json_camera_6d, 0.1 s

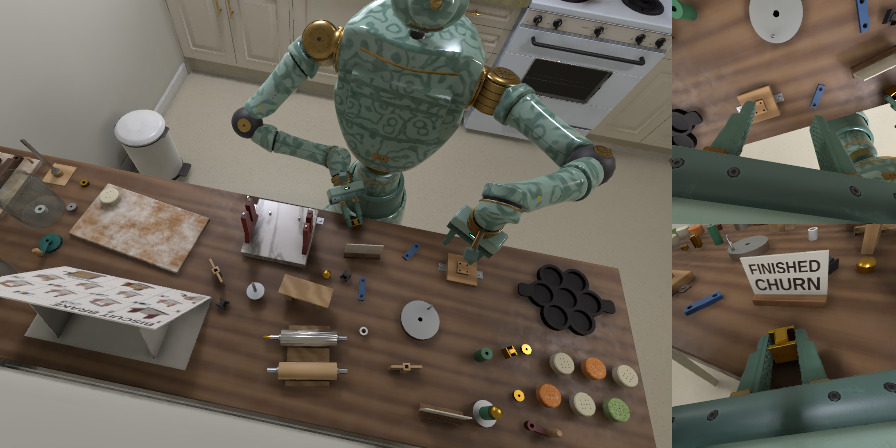R 58 -5 1144, 28 96 -6, -94 25 -24, 25. L 294 61 872, -8 48 88, -73 -62 28, 60. Base. Camera 1014, 8 -48 -87
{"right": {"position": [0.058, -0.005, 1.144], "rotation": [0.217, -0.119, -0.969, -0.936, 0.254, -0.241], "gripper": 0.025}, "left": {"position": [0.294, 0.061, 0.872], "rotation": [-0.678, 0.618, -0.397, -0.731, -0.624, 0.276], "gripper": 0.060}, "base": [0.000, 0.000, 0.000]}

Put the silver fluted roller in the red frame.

{"right": {"position": [0.058, -0.005, 1.145], "rotation": [0.215, -0.118, -0.969, -0.937, 0.255, -0.239], "gripper": 0.040}, "left": {"position": [0.294, 0.061, 0.872], "rotation": [-0.678, 0.618, -0.398, -0.731, -0.624, 0.276], "gripper": 0.060}, "base": [0.000, 0.000, 0.000]}
